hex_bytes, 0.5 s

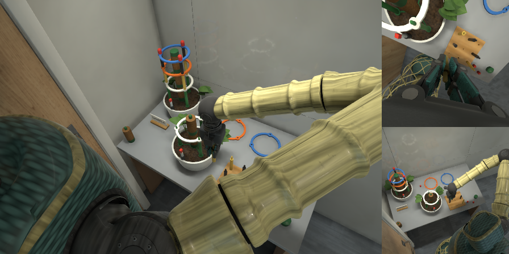R 14 768 512, 0 100 0, 91 0 -41, 11. Base. Camera 1051, -8 77 64, 100 10 0

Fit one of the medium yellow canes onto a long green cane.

9D2377502800800800FF7800800800
